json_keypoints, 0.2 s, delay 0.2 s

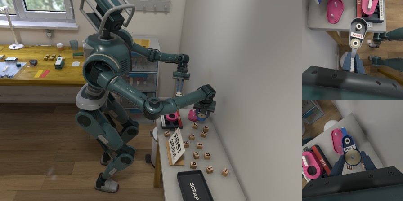R 595 -143 73, 7 33 -94, 98 -19 1, 51. L 470 109 71, -4 -45 -89, -100 7 0, 10. Base. Camera 347 -1133 832, -4 82 -57, 100 8 5
{"right": {"points": [586.7, -183.0, 186.2, 560.4, -136.7, 73.0, 630.1, -150.1, 73.5]}, "left": {"points": [474.3, 163.2, 177.8, 454.9, 110.2, 70.8, 485.2, 107.9, 70.7]}, "base": [0.0, 0.0, 0.000]}

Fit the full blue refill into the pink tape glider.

{"right": {"points": [570.8, -158.0, 179.1, 548.0, -112.6, 65.9, 610.0, -124.1, 66.3]}, "left": {"points": [474.4, 163.4, 177.8, 460.1, 109.9, 70.9, 480.1, 108.5, 70.8]}, "base": [0.1, 0.0, 0.000]}
